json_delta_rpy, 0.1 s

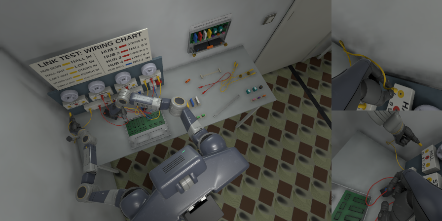R 596 63 217, -7 -16 -98, 41 89 -18, 13, tips 17 27 106, 18 67 107, 7 43 74, -10 40 66, -21 39 60. L 761 338 216, 98 -22 4, -18 -68 71, 0, tips 15 -34 125, 17 -51 125, 6 -44 66, -10 -42 59, -22 -41 53. Base. Camera 38 51 1474, 31 -18 -93, -57 -82 -3

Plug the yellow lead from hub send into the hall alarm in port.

{"left": {"position": {"x": 2.7, "y": -0.2, "z": 0.3}, "middle": {"middle_x": 0.0, "middle_y": 0.2, "middle_z": -0.9}}}
